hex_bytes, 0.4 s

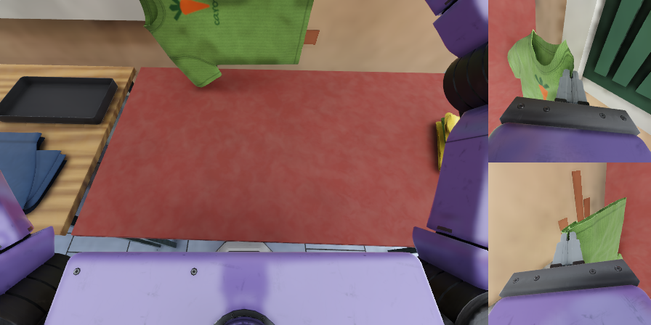R 169 193 639, 1 68 73, -1 73 -68, 4. L -253 193 643, 1 68 73, 2 -73 68, 4. Base. Head 0 62. Camera 588, 0 88 47, 100 0 0

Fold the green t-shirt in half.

8008867D67DD7FF7FFF598027847D58237EB7EBF54800800800800800
